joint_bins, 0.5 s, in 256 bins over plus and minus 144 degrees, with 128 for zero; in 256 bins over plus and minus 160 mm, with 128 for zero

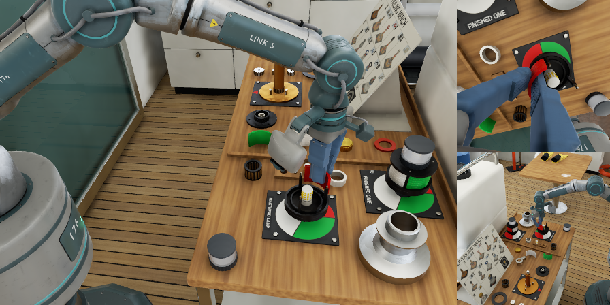R joints 9 53 62 -1 65 -134, 725 -113 102, -2 -1 -100, -82 -58 2, 7. Torso joints 182. Camera 473 -624 634, 10 76 -64, 98 -19 -7

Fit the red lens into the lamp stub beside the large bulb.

128 129 129 128 126 127 0 128
